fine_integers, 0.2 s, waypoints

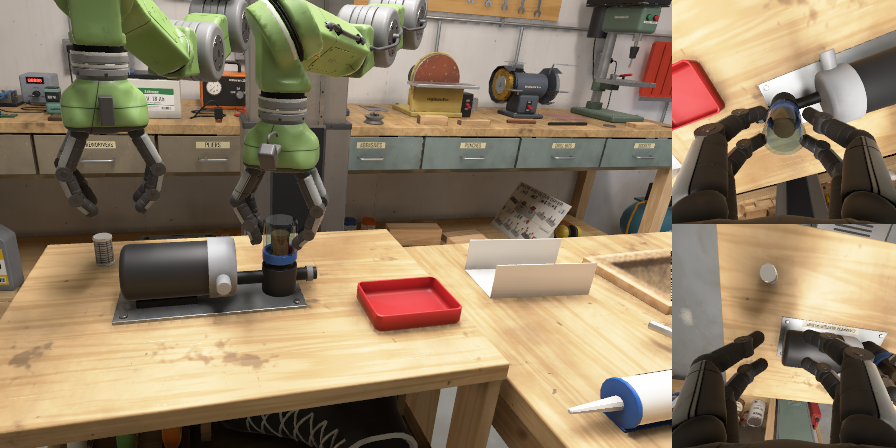R 501 -350 130, 0 0 -100, -18 98 0, 41, tips 18 -29 146, 18 28 147, -18 28 147, -18 -28 147. L 539 -146 92, 0 0 -100, -38 -93 0, 39, tips 18 28 146, 18 -27 146, -18 -28 146, -18 28 146. Base. Camera 1134 -247 348, -89 27 -37, 26 96 6
50146,-35005,13039,-2772,31284,4,4138,1842,-2899,14638,1842,2839,14671,-1842,2840,14671,-1842,-2841,14672,53909,-14552,9162,-30800,6045,24,3878,1814,2763,14627,1842,-2716,14608,-1842,-2810,14627,-1842,2763,14623,0,0,0

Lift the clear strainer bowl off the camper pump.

50143,-35028,13034,-2772,31284,3,4166,1842,-2923,14644,1842,2874,14678,-1842,2874,14678,-1842,-2876,14679,53880,-14521,9166,-30259,8309,41,3159,1814,2363,14627,1842,-2316,14608,-1842,-2410,14627,-1842,2363,14623,2,-4,1
